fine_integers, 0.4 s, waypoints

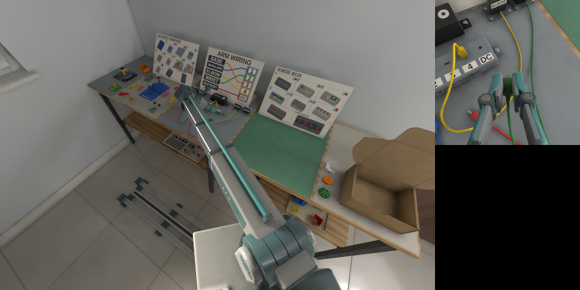R 812 39 892, 16 -69 -71, -95 -31 8, 12. Base. Camera 28 156 1561, 60 -11 -79, -19 -98 0
81236,3881,89170,20584,-14361,7743,1175,0,0,0

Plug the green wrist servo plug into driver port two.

84053,3535,93129,23552,-14291,4586,0,9,9,0
